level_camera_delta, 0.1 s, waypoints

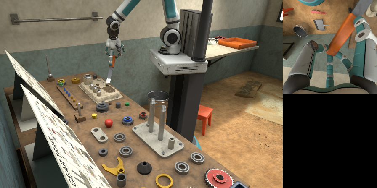R -177 414 1404, -4 93 37, -89 -20 40, 21, tips 0 -17 144, 91 -29 144, 13 20 145, -8 12 144, -89 -29 145. Base. Camera 572, 2 45 89, 100 -4 0

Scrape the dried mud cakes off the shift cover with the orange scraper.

R496505488499500500485t501525481i498500501m472467461r518496492l500500500
